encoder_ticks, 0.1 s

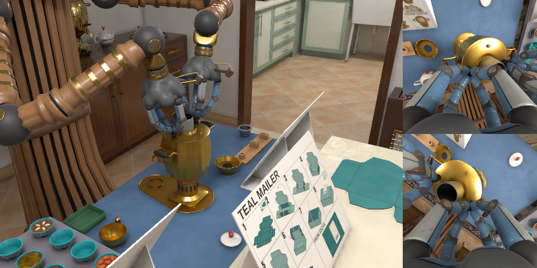R joints 38 56 -68 109 69 -106 160, 641 -76 1008, 0 25 -97, -16 -95 -25, 9, tips 0 -15 178, 15 0 179, 0 14 178, -18 0 180. L joints 41 85 -93 109 90 -75 -162, 641 58 1008, 0 -26 -97, 65 -73 20, 10, tips 0 15 178, 17 1 179, 1 -14 178, -15 -1 178. Torso joints 358. Base. Camera 1306 -899 1504, -50 74 -45, 83 55 -2
2476,2689,1273,3290,2836,847,3868,9,0,-15,178,15,0,179,0,14,178,-18,0,180,2509,3012,988,3283,3066,1198,207,10,0,15,178,17,1,179,1,-14,178,-15,-1,178,358,0,0,2048

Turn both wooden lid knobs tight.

2476,2693,1269,3290,2841,850,3874,15,0,-16,179,15,2,178,0,20,181,-16,0,179,2509,3013,989,3283,3068,1197,205,13,0,16,178,18,-1,180,2,-16,179,-15,-2,178,358,0,0,2048
